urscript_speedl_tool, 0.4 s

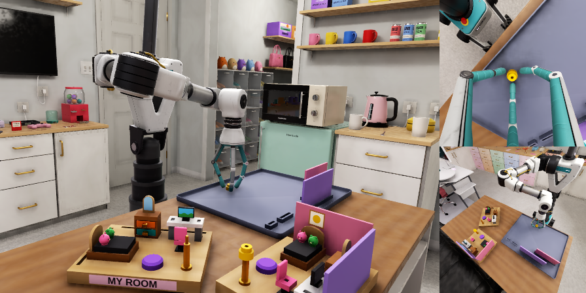R 48 356 1097, 0 100 0, 90 0 -44, 38, tips 0 -25 199, 22 13 199, -22 13 199. Base. Camera 374, 1 20 98, 100 -3 0

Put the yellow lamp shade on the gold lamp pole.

speedl(in_tool([0.000, -0.001, 0.001, 0.00, 0.00, 0.00]), a=5)
rq_move(215)
set_thumb([0.000, 0.019, 0.000])
set_index([-0.017, -0.009, 0.000])
set_middle([0.017, -0.009, 0.000])
set_base([0.000, 0.000, 0.000])
